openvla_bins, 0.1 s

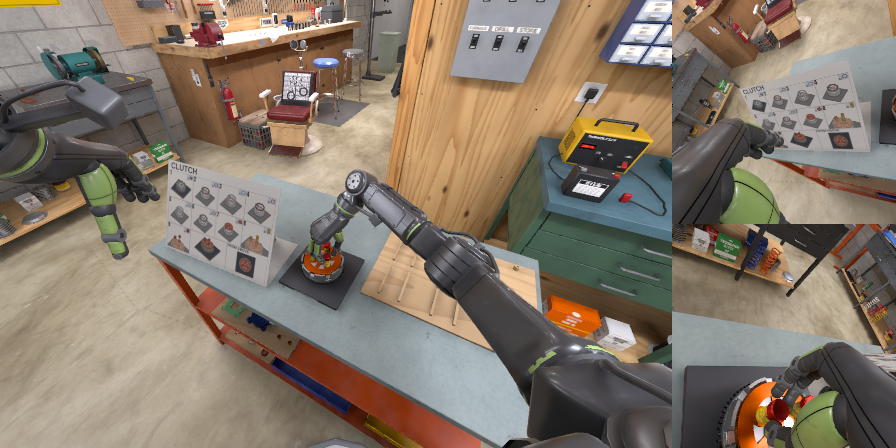R -23 87 711, 0 74 68, -89 30 -33, 22, tips 15 28 124, 24 66 125, 7 65 125, -10 41 65, -21 39 59. L -277 -8 350, 0 74 67, 22 66 -72, 96, tips 15 12 123, 21 -106 124, 4 -106 125, -13 -107 122, -28 -104 102. Base. Camera 657, 0 -74 -67

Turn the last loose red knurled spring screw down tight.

128 128 128 128 132 132 37 128 128 128 128 128 128 128 127 128 128 128 128 128 128 128 128 128 128 128 128 128 255 128 128 128 128 128 128 128 128 128 128 128 128 128 128 128 128 128 128
